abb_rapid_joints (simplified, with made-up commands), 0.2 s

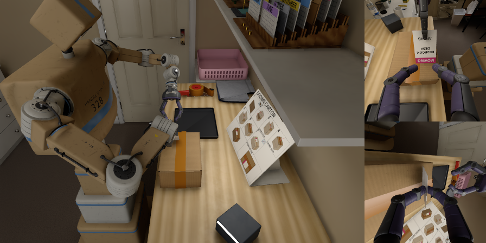R joints 66 30 -73 104 -56 -2 64, 364 -8 195, 0 71 -70, 0 70 71, 0, tips 0 -4 144, 0 6 146. L joints 53 46 -53 107 -65 9 141, 366 113 209, 0 -77 -64, -100 0 0, 30, tips 0 23 146, 0 -23 147. Torso joints 579. Base. Camera 441 -808 872, -2 80 -60, 100 1 -2
T_ROB_R: MoveAbsJ [66.2,29.8,-73.2,103.9,-56.5,-2.1,64.3], v10, fine, tool0;
T_ROB_R: g_MoveTo 0.0;
T_ROB_R: Set_thumb [0.0,-4.5,144.4];
T_ROB_R: Set_index [0.0,5.7,145.8];
T_ROB_L: MoveAbsJ [53.1,45.8,-52.8,107.1,-65.5,9.2,141.4], v10, fine, tool0;
T_ROB_L: g_MoveTo 30.1;
T_ROB_L: Set_thumb [0.0,23.4,146.3];
T_ROB_L: Set_index [0.0,-23.2,146.6];
Set_torso [579.0];
Set_base [0.0,0.0,0.0];

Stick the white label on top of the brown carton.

T_ROB_R: MoveAbsJ [64.9,31.5,-73.8,103.8,-56.1,-2.4,62.5], v100, fine, tool0;
T_ROB_R: Set_thumb [0.0,17.3,130.7];
T_ROB_R: Set_index [0.0,-32.2,117.8];
T_ROB_L: MoveAbsJ [52.5,44.9,-53.4,106.3,-64.9,8.4,140.7], v40, fine, tool0;
T_ROB_L: g_MoveTo 30.3;
T_ROB_L: Set_thumb [0.0,23.6,145.6];
T_ROB_L: Set_index [0.0,-23.3,146.7];
